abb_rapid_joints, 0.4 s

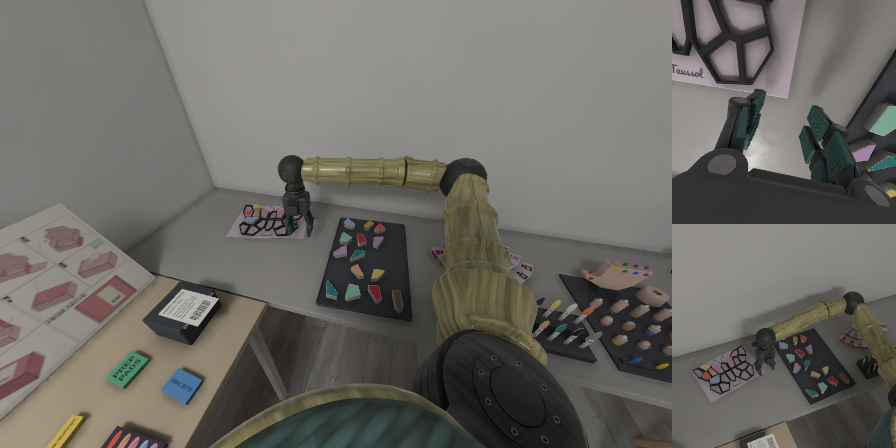R joints 96 63 85 111 -88 -89 -85, 691 -344 863, 1 -1 -100, -74 -68 0, 57. Torso joints 528. Base. Head -39 39. Camera 118 -54 1388, 61 -49 -62, -62 -78 0
MoveAbsJ [95.7,63.2,85.1,110.5,-88.1,-89.4,-85.3], vmax, fine, tool0;
g_MoveTo 56.8;
Set_torso [527.9];
Set_base [0.0,0.0,0.0];
Set_head [-38.5,38.6];

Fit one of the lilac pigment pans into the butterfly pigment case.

MoveAbsJ [96.0,74.7,85.1,120.6,-88.3,-90.3,-92.7], vmax, fine, tool0;
Set_torso [530.7];
Set_base [0.1,0.0,0.0];
Set_head [-38.4,38.6];
